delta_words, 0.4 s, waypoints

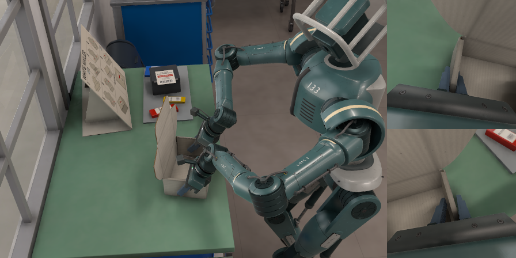R -41 1153 1304, -55 80 24, 27 -10 96, 25. L -77 1166 1099, -55 83 9, 17 0 99, 9. Base. Camera 2044, -2 64 77, 100 3 0

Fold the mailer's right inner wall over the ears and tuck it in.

R left 3 down 4 away 3 tipright 1 close 11 L down 9 tipleft 1 close 2 B500500500
